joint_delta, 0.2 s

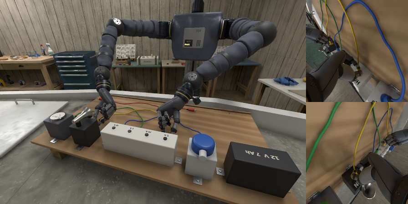R joints 97 35 -143 67 24 13 -7, 727 -286 42, 85 -14 -51, -11 90 -42, 2, tips 16 33 124, 16 56 126, 7 45 63, -10 43 56, -21 42 51. L joints 88 12 -121 71 43 -24 -21, 711 14 44, 84 21 -50, 2 91 42, 0, tips 17 -37 124, 16 -61 125, 6 -45 63, -10 -43 56, -22 -42 51. Torso joints 856. Camera 1083 104 374, -82 -33 -46, -36 93 -2

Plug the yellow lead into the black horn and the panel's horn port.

R485468490438505533520498t503532486i507467482m500500500r499500500l500499501 L488494508470528512460499t501470486i506532485m500500500r500500500l500500500
